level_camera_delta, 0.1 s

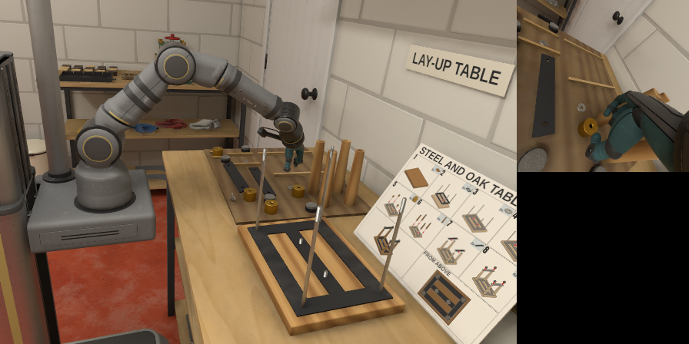R 144 465 1100, -1 100 0, 54 1 84, 21, tips 13 16 91, 14 63 92, 5 37 62. Base. Camera 571, 4 40 92, 100 -9 0

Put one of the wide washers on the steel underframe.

R507540557501493499499t500500499i499500500m500500500 B500500500
